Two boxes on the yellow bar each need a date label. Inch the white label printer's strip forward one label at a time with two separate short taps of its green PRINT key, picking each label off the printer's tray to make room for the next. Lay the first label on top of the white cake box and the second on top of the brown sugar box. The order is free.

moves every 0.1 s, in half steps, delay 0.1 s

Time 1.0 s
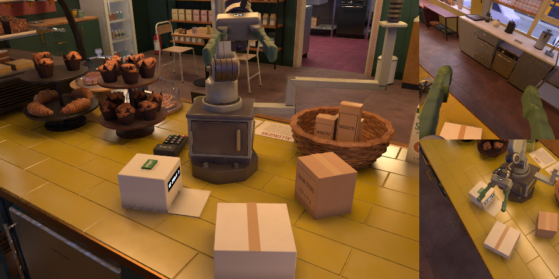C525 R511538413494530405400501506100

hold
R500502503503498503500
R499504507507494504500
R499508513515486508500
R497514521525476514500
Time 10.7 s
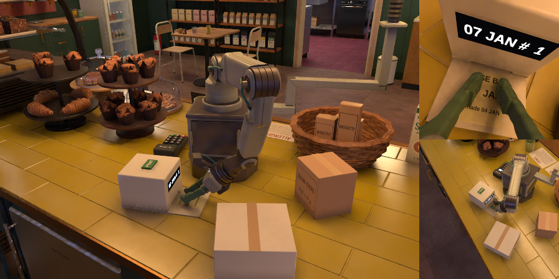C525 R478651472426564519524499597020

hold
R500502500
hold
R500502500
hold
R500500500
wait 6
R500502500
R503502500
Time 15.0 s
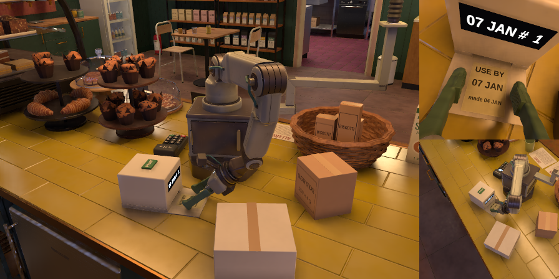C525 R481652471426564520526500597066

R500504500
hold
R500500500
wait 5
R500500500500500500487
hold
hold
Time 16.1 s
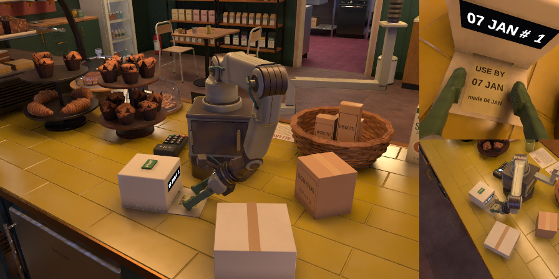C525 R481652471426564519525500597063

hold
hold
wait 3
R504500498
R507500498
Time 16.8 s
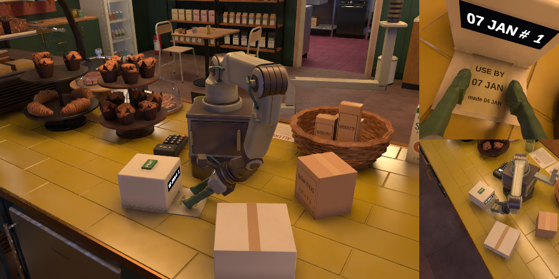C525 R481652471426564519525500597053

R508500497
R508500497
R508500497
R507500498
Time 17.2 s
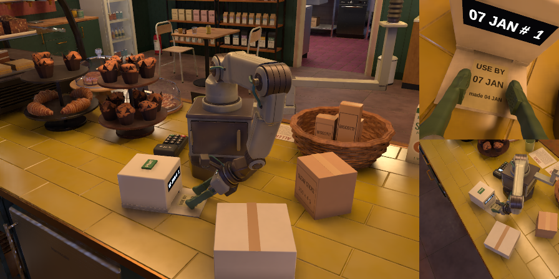C525 R483652470426564519525500597053

R508500499
R508500499
R507500498
R507500498
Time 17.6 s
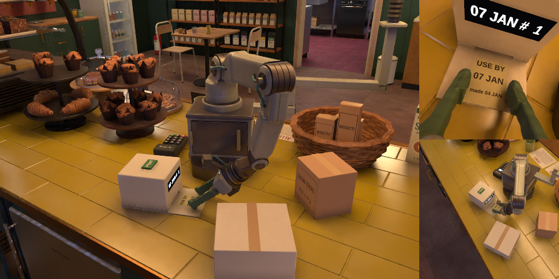C525 R485652470426565519525500597053

R508500497
R508500497
R508500499
R508500499
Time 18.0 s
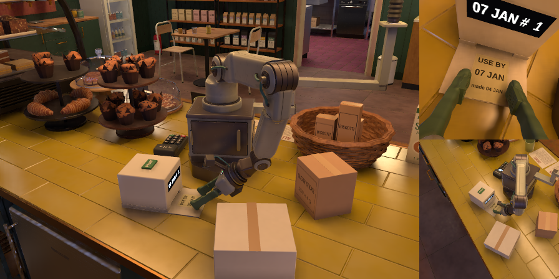C525 R487652469426564519525500597053

R507500498
R507500498
hold
hold
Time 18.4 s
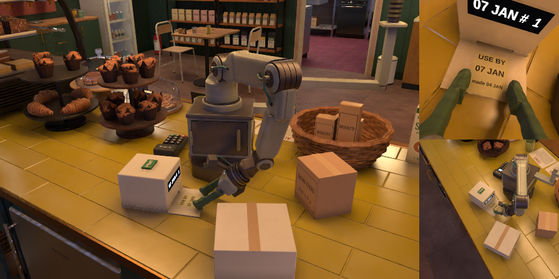C525 R488652469426565519525500597053

hold
R497498500501500501509
R493498502
R482498505
R472498507
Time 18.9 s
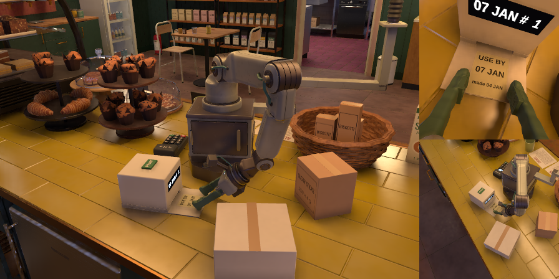C525 R487651469426564520525500597062

R475502504
R483504504500500500492
R490502502
R497502500
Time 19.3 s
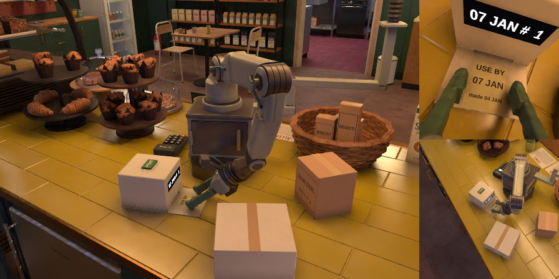C525 R482652470426564520525500597054

hold
R504502498
R505502497
R507502498
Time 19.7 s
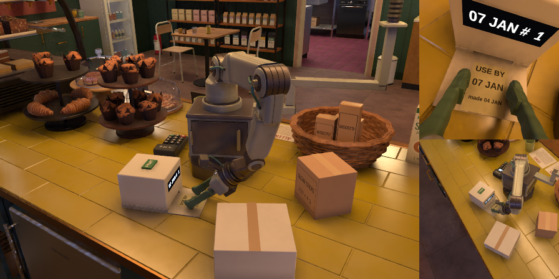C525 R482652470426564520525499597054

R508502497
R510502498
R510502498
R510502498
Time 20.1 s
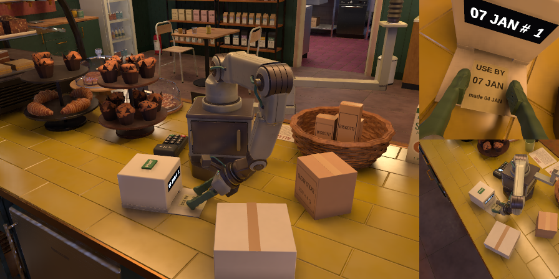C525 R484652470426564520525500597054

R510502495
R510502495
R508502497
R508502497
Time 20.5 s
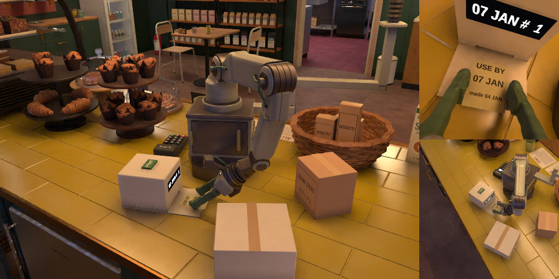C525 R485652469426564520525499597054

R510502498
R510502498
R510502498
R508502497
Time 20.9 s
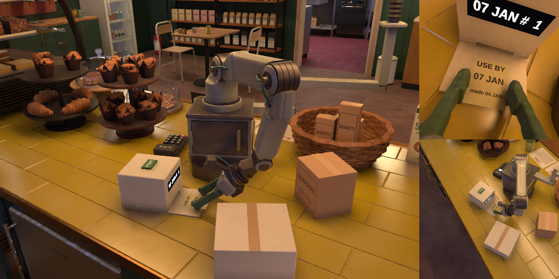C525 R487652469426564520525500597054

hold
hold
hold
R504502498
R508502497
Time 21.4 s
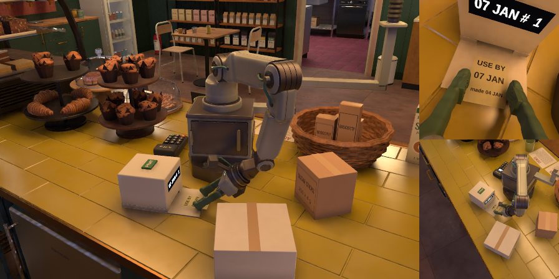C525 R488652469426564520525499597054

R510502498
R510502498500500500523
R507498498
R504496498
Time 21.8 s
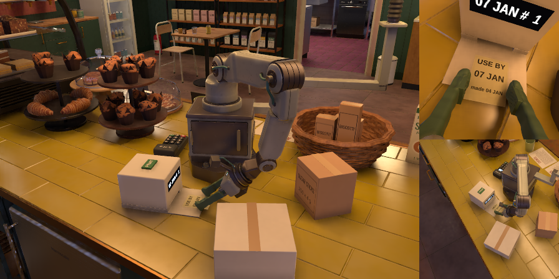C525 R490652468426564520525499597063

R506496500499500499500
R511498496
R514500496
R511500496
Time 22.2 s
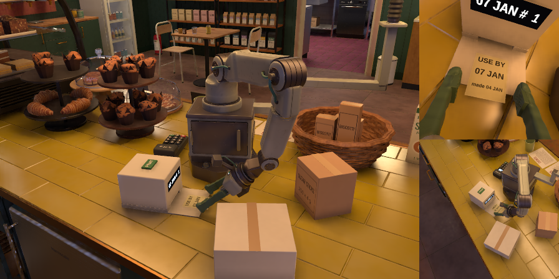C525 R491651468426564519525500597077

R506500500
hold
hold
hold
R499502499
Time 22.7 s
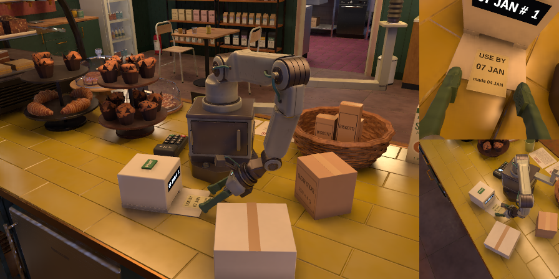C525 R493651468426564519525500597077

R497504500
R497506500499498501500
R497508500
R499506501
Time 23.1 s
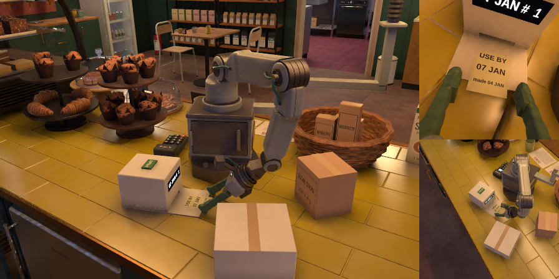C525 R492652467425564518524501597077

R499504501
R500504500
R500504500
R500500500
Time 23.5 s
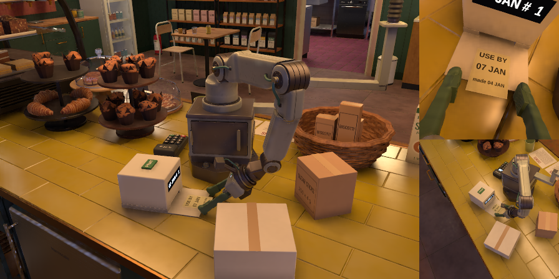C525 R492653468425564519524500597077

hold
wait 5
R500498500500500500484
hold
hold
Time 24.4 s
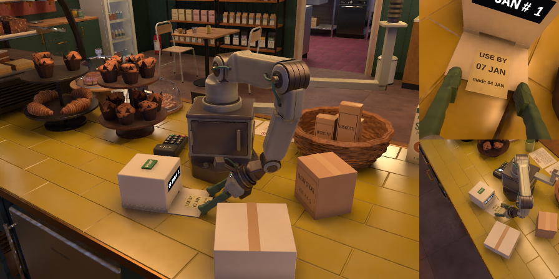C525 R492653468425564518524501597065

hold
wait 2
R500500500500500500497
hold
hold
